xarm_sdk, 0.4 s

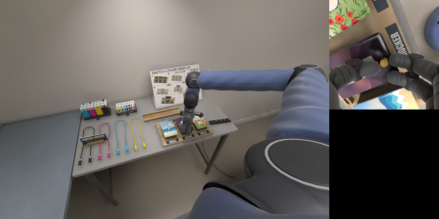R 544 -477 921, 1 1 -100, -71 70 0, 13, tips 0 -18 158, 15 17 160, -15 17 160. Base. Head -32 43. Camera 125 -53 1643, 62 -38 -69, -53 -85 0
arm.set_servo_cartesian([543.6, -477.0, 920.5, -180.0, 0.5, -134.7])
arm.set_gripper_position(70)
arm.move_thumb(0.0, -18.2, 158.3)
arm.move_index(15.2, 17.0, 160.0)
arm.move_middle(-15.2, 16.6, 160.2)
base.move(0.0, 0.0, 0.0)
head.move(-31.9, 43.0)

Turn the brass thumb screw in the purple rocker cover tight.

arm.set_servo_cartesian([538.5, -474.5, 920.3, -179.8, 0.3, -90.0])
arm.set_gripper_position(71)
arm.move_thumb(0.0, -18.2, 158.5)
arm.move_index(15.2, 16.7, 160.0)
arm.move_middle(-15.2, 16.8, 159.8)
